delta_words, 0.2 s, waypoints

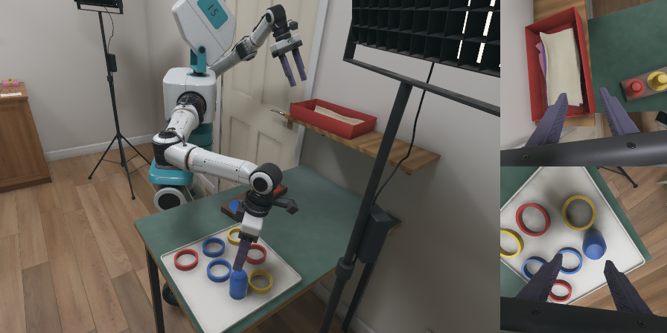R 20 589 571, -17 99 4, -16 1 -99, 72. L 215 233 1188, 46 88 -14, -73 28 -63, 55. Base. Camera 723, 4 48 88, 100 -8 0

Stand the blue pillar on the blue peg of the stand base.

R left 3 down 17 near 18 tipnear 1 ccw 1 L right 0 B500500500
